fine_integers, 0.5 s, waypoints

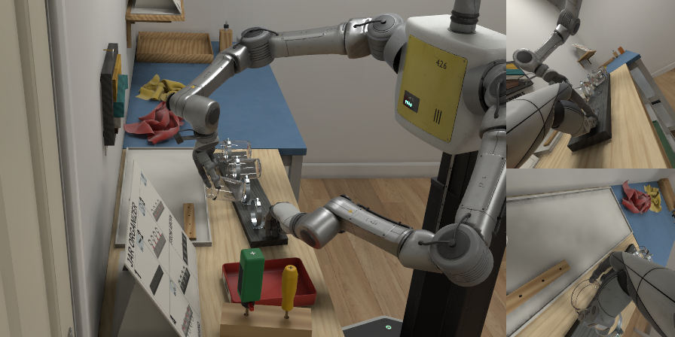R 575 -302 85, -21 43 -88, -10 -90 -42, 39, tips 12 13 134, 18 87 135, 7 48 68, -11 47 60. L 472 -85 32, 3 -48 -88, -5 88 -48, 0, tips 20 -55 131, 24 -63 137, 6 -48 131, -11 -55 131. Camera 1207 1177 968, -41 -79 -46, -90 43 6
57506,-30233,8548,-26827,672,3090,3869,1235,1254,13389,1769,8659,13542,667,4826,6795,-1072,4683,6017,47199,-8496,3248,-818,30263,-7689,0,1956,-5532,13140,2415,-6270,13650,562,-4809,13106,-1140,-5508,13118

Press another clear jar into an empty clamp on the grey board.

56395,-30099,8403,-26587,923,4203,2331,1635,4454,12789,1893,5680,12834,666,4777,6834,-1071,4620,6026,47170,-8436,2860,-840,30318,-7639,15,2151,-7510,12051,2145,-4227,12800,560,-4672,13112,-1141,-5505,13120
